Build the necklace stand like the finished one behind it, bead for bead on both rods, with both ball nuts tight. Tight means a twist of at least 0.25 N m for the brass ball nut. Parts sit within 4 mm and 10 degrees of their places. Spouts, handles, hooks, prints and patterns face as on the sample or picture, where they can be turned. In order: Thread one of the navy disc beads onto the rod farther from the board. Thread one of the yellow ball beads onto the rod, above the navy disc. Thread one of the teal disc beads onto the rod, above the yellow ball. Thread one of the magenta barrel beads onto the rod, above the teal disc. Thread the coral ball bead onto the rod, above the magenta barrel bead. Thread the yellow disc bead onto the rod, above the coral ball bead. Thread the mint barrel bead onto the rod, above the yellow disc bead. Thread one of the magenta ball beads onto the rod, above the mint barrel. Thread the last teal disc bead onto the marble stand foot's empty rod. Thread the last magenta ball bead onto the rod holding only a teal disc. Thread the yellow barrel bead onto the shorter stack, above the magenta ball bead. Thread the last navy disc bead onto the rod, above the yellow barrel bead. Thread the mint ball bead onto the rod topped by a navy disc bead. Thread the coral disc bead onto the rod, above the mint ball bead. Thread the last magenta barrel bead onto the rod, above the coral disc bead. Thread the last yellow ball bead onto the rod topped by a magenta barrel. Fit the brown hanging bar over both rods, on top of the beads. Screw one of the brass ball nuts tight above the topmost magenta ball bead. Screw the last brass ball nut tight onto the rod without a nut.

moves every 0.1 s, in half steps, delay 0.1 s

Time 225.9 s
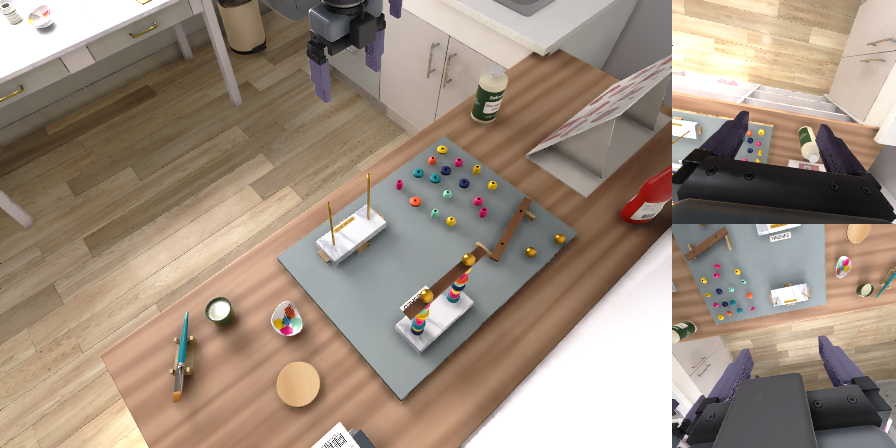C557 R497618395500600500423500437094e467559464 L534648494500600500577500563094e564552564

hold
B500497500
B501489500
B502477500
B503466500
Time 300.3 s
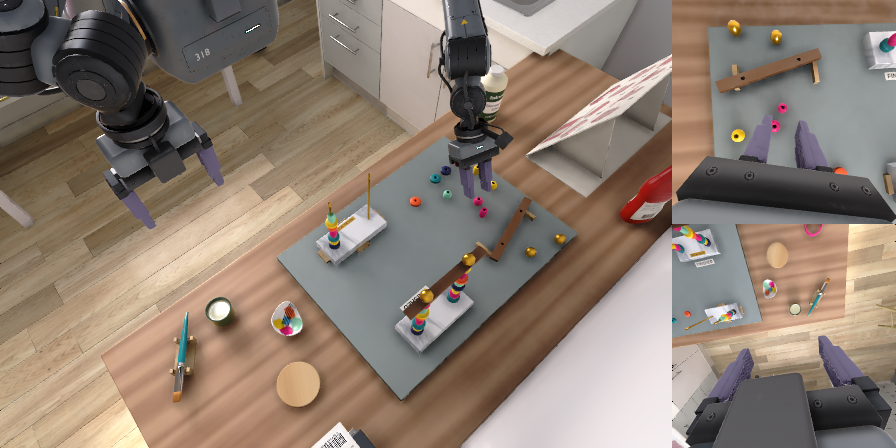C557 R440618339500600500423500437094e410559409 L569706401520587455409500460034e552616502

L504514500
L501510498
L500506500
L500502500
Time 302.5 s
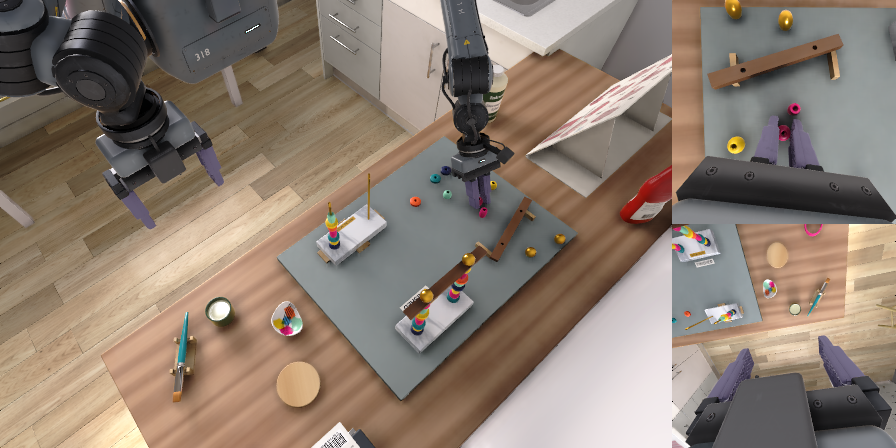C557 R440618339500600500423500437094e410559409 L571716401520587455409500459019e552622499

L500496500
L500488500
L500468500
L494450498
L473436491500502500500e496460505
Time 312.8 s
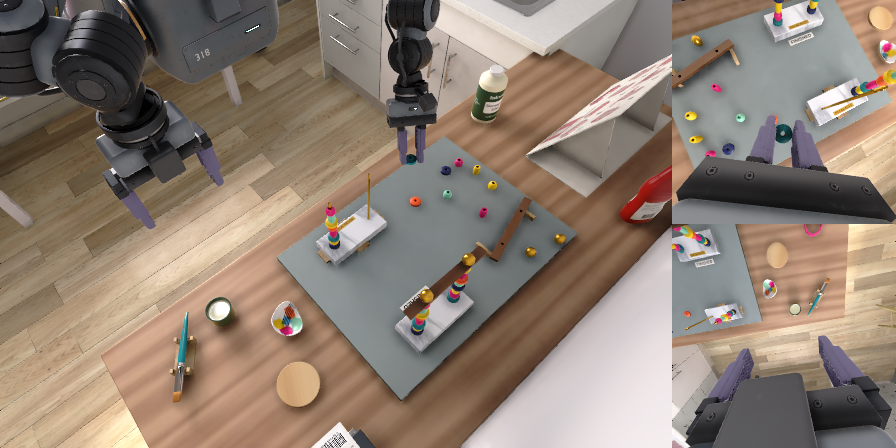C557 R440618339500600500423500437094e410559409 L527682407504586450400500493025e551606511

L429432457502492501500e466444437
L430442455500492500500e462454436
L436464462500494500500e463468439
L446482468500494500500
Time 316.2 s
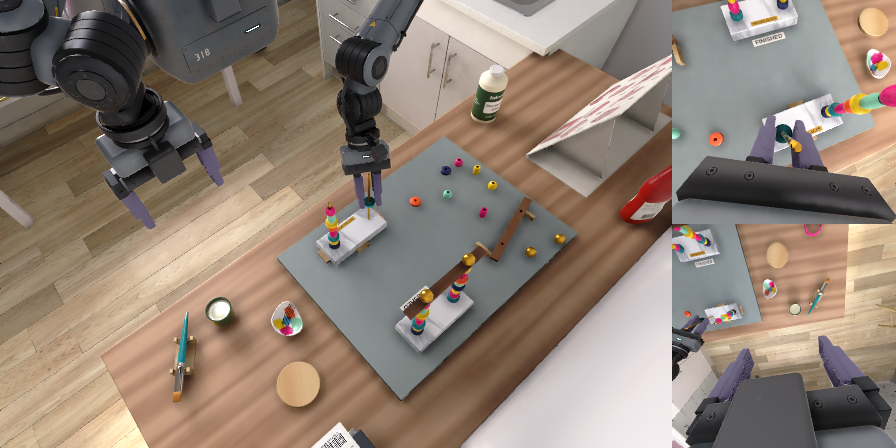C557 R440618339500600500423500437094e410559409 L506698389508587451401500484025e540609479

L502542501
L502522501
L500508500
hold
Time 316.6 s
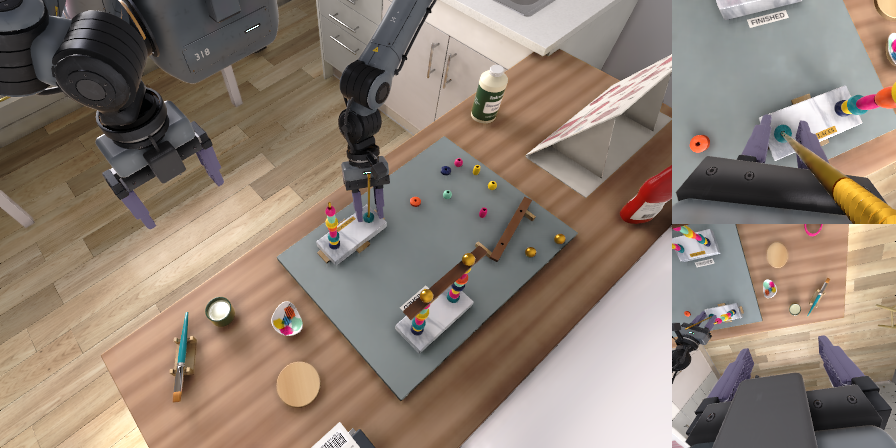C557 R440618339500600500423500437094e410559409 L506709389508587451401500484040e541615477

hold
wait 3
L498498504
L498494510
L497486527
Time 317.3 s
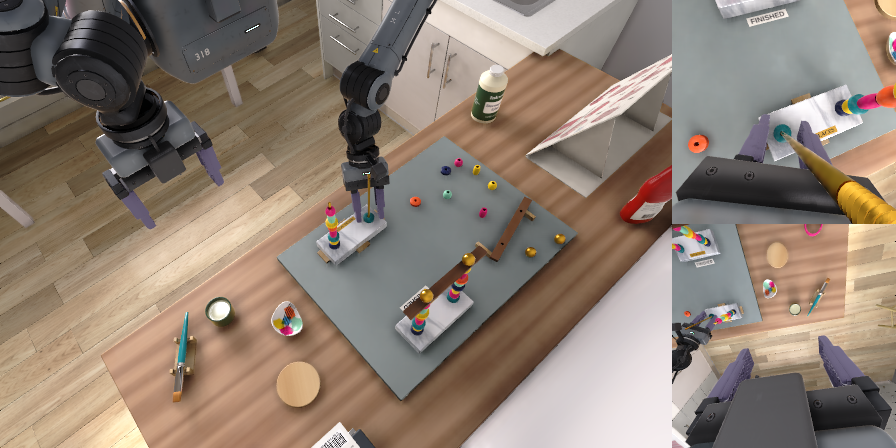C557 R440618339500600500423500437094e410559409 L506709389508587451401500484040e541615477

L495476546500498500500
L497474562500492500500
L500478570500486500494
L516488564500476500500
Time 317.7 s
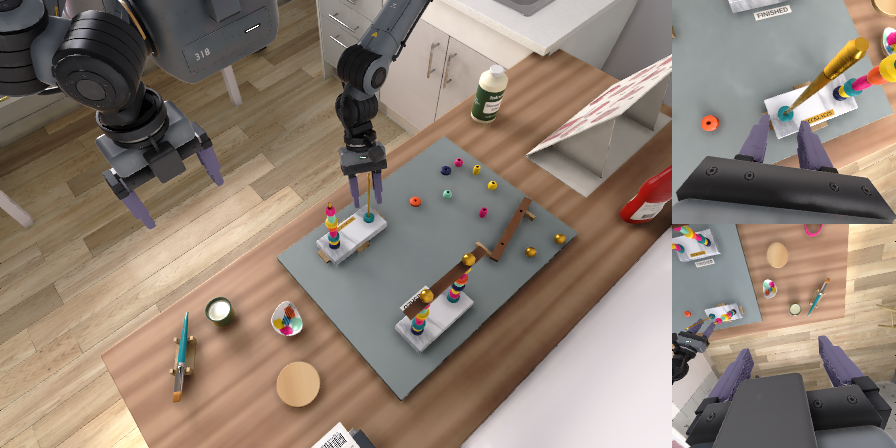C557 R440618339500600500423500437094e410559409 L505705399509587451402500482040e544612483

L535498550500466500500e506488518
L559506540500462500500e507490520
L577506538500464500500
L582504537502464501500
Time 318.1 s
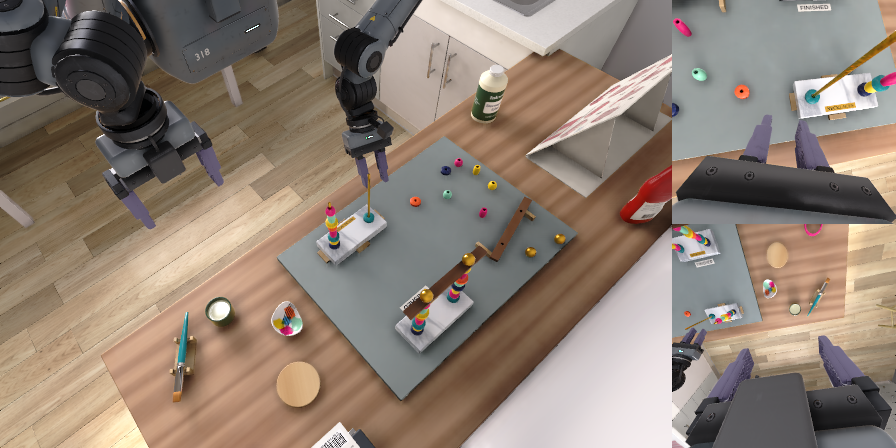C557 R440618339500600500423500437094e410559409 L513703410520586454408500460034e546610489

L578504531500462500500
L577504529501464498500
L576504531501464498500
L576504531500464500500e505496519
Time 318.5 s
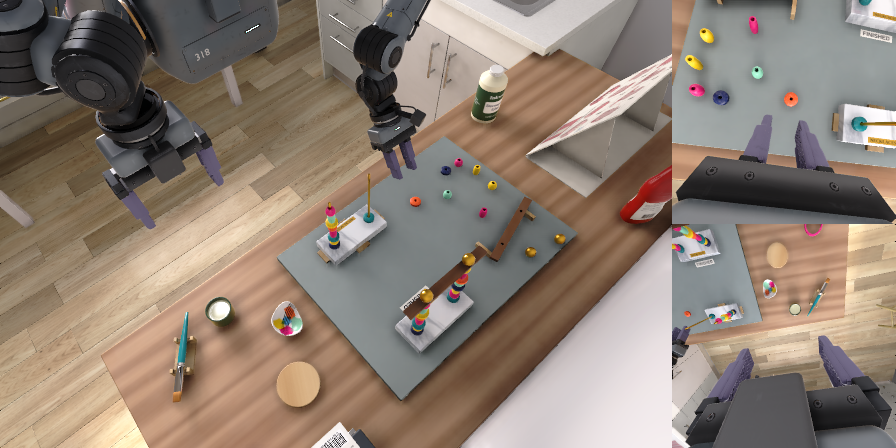C557 R440618339500600500423500437094e410559409 L530704418532587461423500436034e549611497

L576506531500462500500e506500518
L576504531500462500500e506502518
L574504532500464500500
L574502532501464498500
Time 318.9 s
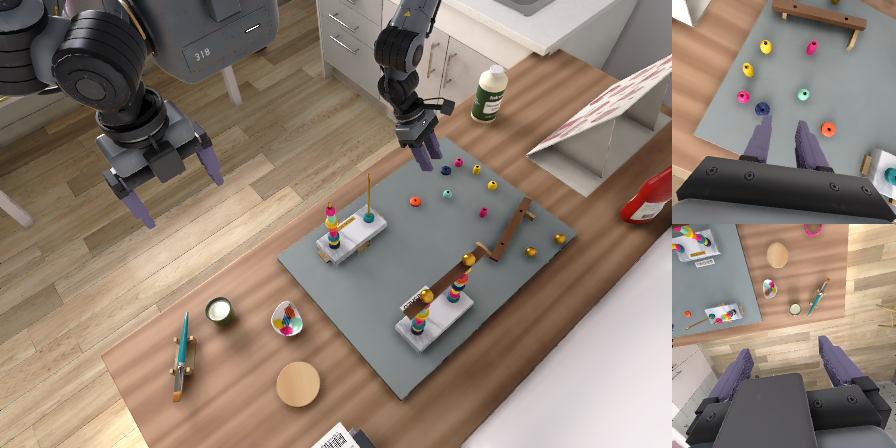C557 R440618339500600500423500437094e410559409 L547705425541587472444499417034e551611501

L570502530501466498500
L559504525500472500500
L544504519500478500500
L526506511500488500500
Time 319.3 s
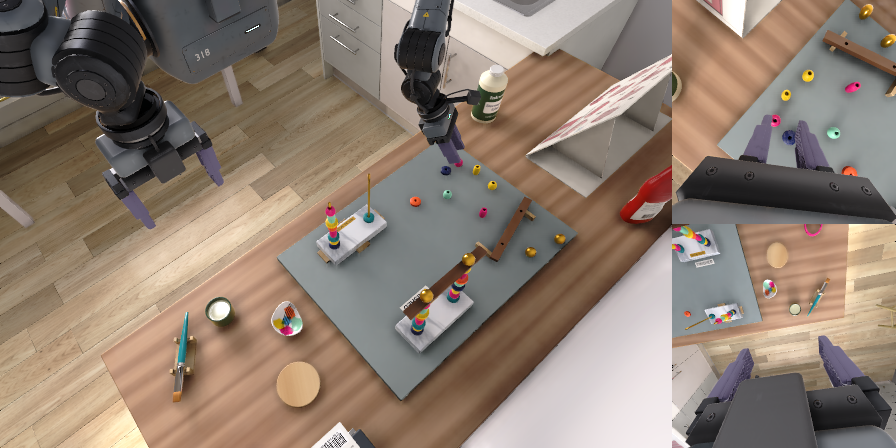C557 R440618339500600500423500437094e410559409 L562706431547587483467500406034e552612504

L512510503500494500500
L504512502
L500510500
hold
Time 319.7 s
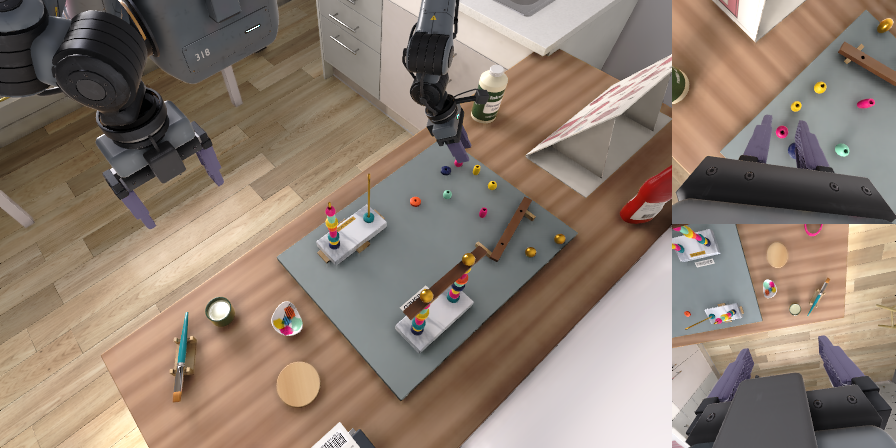C557 R440618339500600500423500437094e410559409 L566708433548587486473500404034e552614504

hold
hold
L498504499
L498508499
L500516500
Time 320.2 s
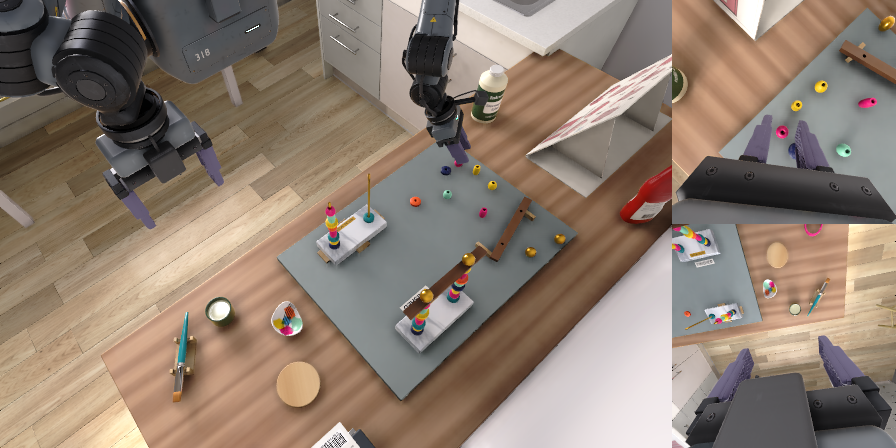C557 R440618339500600500423500437094e410559409 L566709433548587486473500404034e552614504

L499524502
L499528502
L500526500500500500483
L500518500
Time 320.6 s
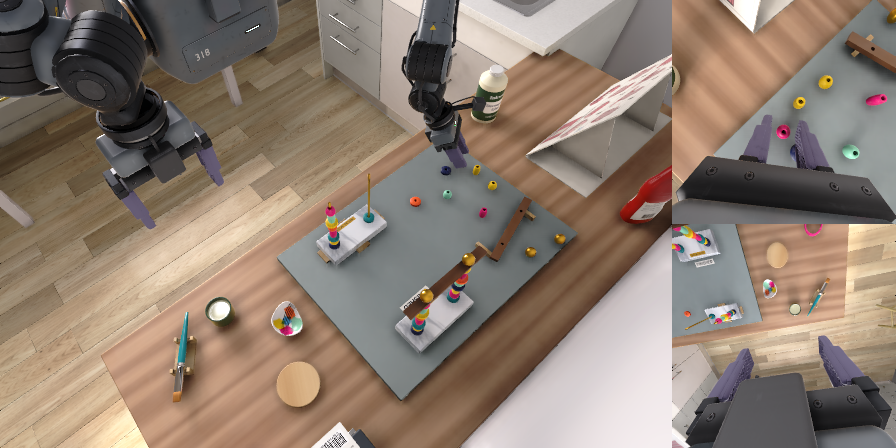C557 R440618339500600500423500437094e410559409 L566714433548587486473500404034e552617503

L500510500
hold
hold
hold
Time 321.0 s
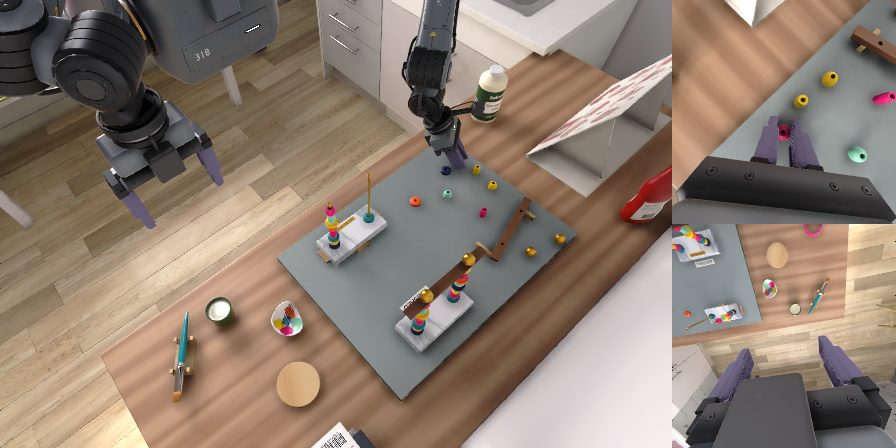C557 R440618339500600500423500437094e410559409 L566716433548587486473500404019e552618502

hold
L500496500
L500490500e498488499
L500470500
L497452497500502500500
L483440488500510500500
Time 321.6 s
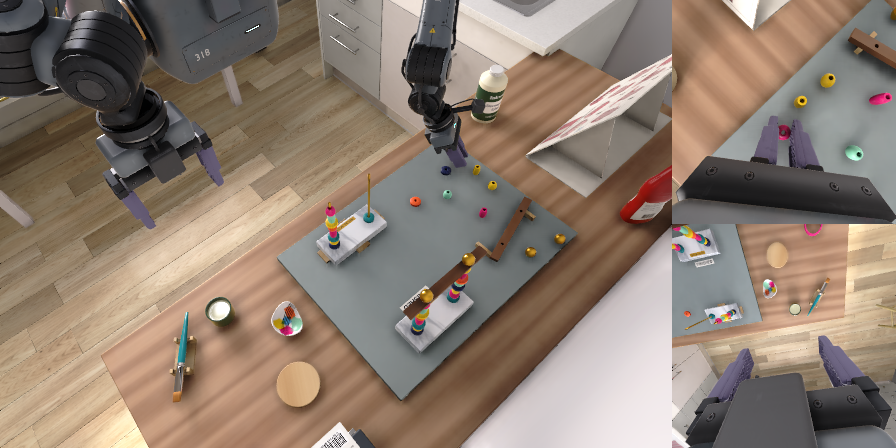C557 R440618339500600500423500437094e410559409 L566713433548587486473500404019e552616503

L466434477500518500500
L451438466500526500500
L442446458500534500500
L436450457502536501500e488468486
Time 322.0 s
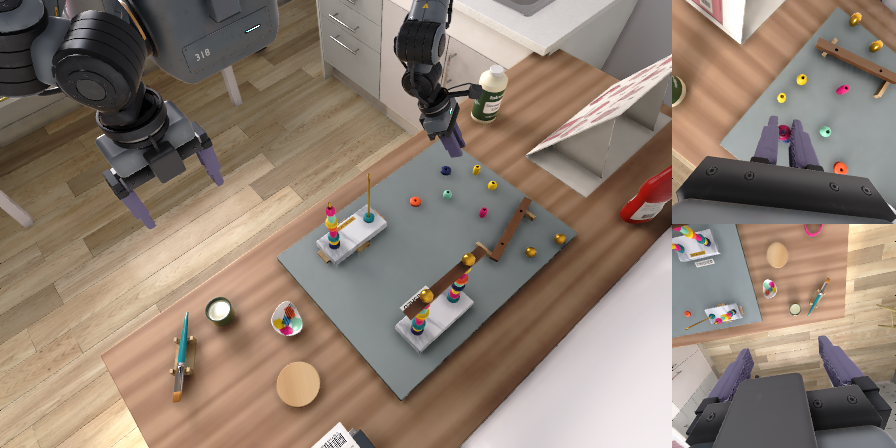C557 R440618339500600500423500437094e410559409 L559699428546586480460500408019e551609504

L436450457502536501500e487464486
L436448455500536500500
L436448457500536500500
L434448456500536500500
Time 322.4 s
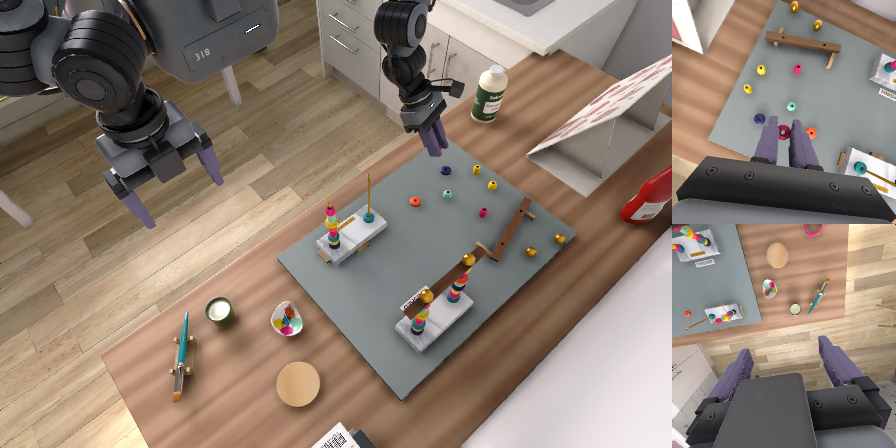C557 R440618339500600500423500437094e410559409 L545688419539587469437500423019e548602502

L434450456500536500500
L434448456500536500500
L431448457500536500500e483470484
L430452455499536502500e480472481
